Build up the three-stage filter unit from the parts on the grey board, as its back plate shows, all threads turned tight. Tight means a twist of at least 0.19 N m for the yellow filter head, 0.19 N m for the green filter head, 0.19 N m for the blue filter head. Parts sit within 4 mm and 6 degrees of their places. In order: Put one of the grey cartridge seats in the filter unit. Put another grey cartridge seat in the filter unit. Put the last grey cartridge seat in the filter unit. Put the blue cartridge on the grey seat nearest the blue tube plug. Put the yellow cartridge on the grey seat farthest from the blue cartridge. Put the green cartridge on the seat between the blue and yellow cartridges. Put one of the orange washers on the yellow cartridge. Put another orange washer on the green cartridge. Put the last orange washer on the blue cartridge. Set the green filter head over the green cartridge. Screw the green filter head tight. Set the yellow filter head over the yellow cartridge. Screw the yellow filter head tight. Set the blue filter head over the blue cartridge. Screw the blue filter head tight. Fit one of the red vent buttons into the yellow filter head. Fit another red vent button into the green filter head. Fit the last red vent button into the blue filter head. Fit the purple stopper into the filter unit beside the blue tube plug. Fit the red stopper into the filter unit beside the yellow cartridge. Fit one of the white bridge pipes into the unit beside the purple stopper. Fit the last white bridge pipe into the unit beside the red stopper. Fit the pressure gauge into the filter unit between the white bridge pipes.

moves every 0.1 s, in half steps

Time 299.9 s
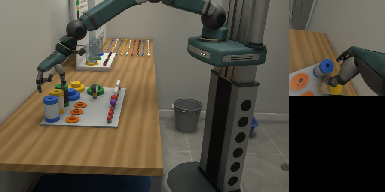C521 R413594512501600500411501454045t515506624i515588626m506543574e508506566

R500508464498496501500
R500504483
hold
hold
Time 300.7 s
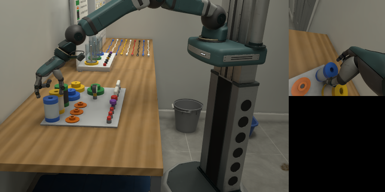C521 R412598508500600500412500453045t515506624i515588626m506543574e508511564

R498528501t500505500i500496500
R500522500
R500516500t500505500i500496500
R500508500t500504500i500496500
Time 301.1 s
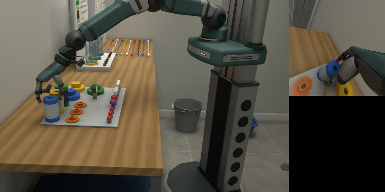C521 R412603508500600500412500453038t515510624i515584626m506543574e507515563

Rt500504500i500496500
Ri500495500
Rt500503500i500495500
R500500500t501501500i501498500
Rt501507499i501493499m500500498
Rt501514498i501487498m500500497
Rt501516498i501485498m500500497
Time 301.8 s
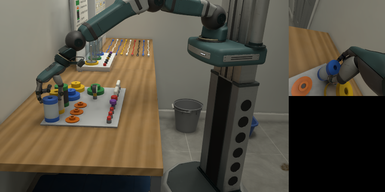C521 R412603508500600500412500453032t515514624i515579625m506543572e507515563

R500496500t501517498i502483498m500500497
R500478500m500500497
R500454500m500500497
R501422502m500500497
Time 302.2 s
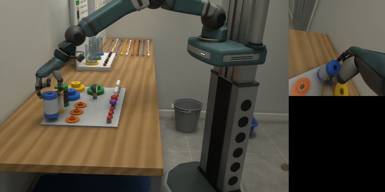C521 R412596508500600500412500453032t515514624i516578626m506544568e508512564

R504398502
R513386505502498499500i501484497m500500497
R523390509
R530406511m500500497
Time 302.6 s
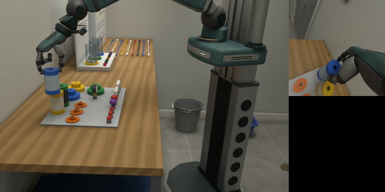C521 R415572509500600500412500452032t515514624i515578625m506544565e513497566

R532428512
R528450510
R520470508500500500500m500501499
R509486503
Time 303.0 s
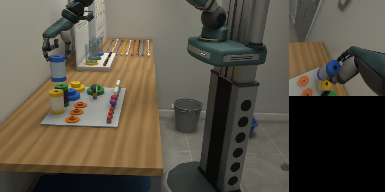C521 R421563511500600500412500452032t515514624i515578625m506544563e519486569

hold
hold
hold
B499500499
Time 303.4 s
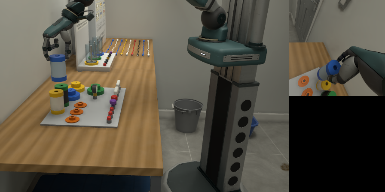C521 R421563511500600500412500452032t515514624i515578625m506545563e519485569

B494500492
R501498502 B484500480
R501496504 B473501465
R503494505 B462502452
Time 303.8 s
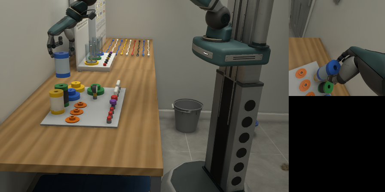C521 R422563528500600500409500459032t515514624i515578625m506545563e523485576

R502496503 B454502442
R501498502 B448503436
B444504429
B443504428
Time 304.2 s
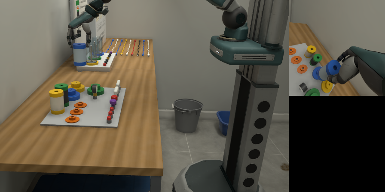C521 R432563570500600500402500479032t515514624i515578625m506545563e540485595

B444503432
B448503436
B454503441
B462502451
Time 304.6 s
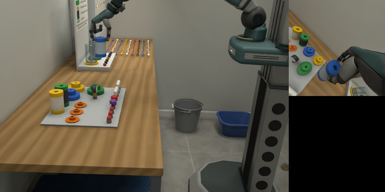C521 R449563607500600500400500498032t515514624i515578625m506545563e561485611

B471501465
R499500496 B482501479
B494501490
R497502499 B506500491
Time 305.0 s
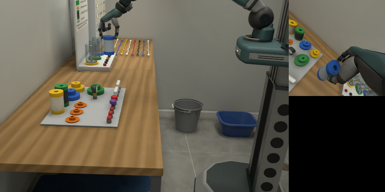C521 R456562615500600500400500503032t515514624i515578625m506545563e570485615

B518500479
B529500464
R496502505 B539499450
R496502505 B548498439
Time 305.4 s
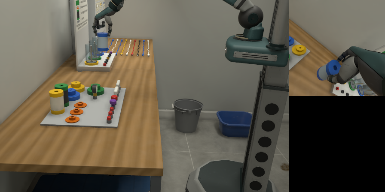C521 R444563642500600500401500515032t515514624i515578625m506545563e559485626

R498500504 B554497432
R499500503 B559496427
B561496424
B562495425
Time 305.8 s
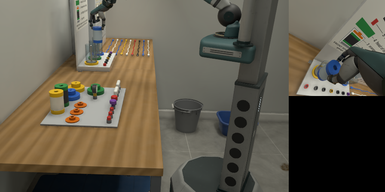C521 R431563695500600500407500536032t515514624i515578625m506545563e541485654

B559496427
B555496433
B550497441
B542497451
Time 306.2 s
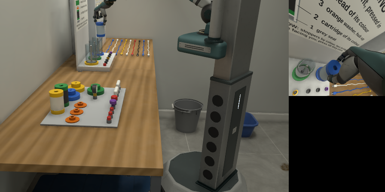C521 R430563744500600500415500553032t515514624i515578625m506545563e529485684

B532498463
R502496496 B520499476
B509499491
R501496494
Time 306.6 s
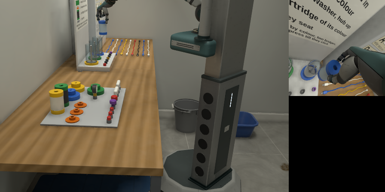C521 R431563760500600500419500559032t515514624i515578625m506545563e526485696

hold
hold
hold
R491490494500498500500
